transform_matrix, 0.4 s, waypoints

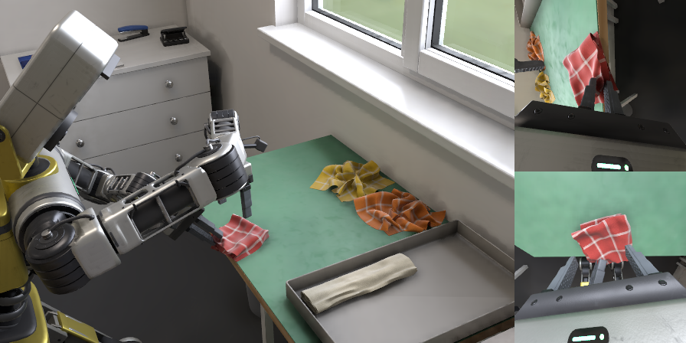R 460 42 86, 1 -6 -100, 25 -97 6, 86. L 401 37 19, 66 -29 -70, -64 28 -72, 16. Base. Camera 20 -1078 875, 35 79 -50, 90 -44 -5
right matrix: 0.969 0.246 0.014 0.460 0.247 -0.967 -0.062 0.042 -0.002 0.063 -0.998 0.086; gripper: 0.086
left matrix: -0.405 -0.638 0.655 0.401 -0.914 0.284 -0.289 0.037 -0.001 -0.716 -0.698 0.019; gripper: 0.016
base: 0.000 0.000 0.000

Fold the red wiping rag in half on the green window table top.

left matrix: -0.405 -0.637 0.656 0.396 -0.914 0.284 -0.289 0.040 -0.002 -0.717 -0.697 0.012; gripper: 0.003
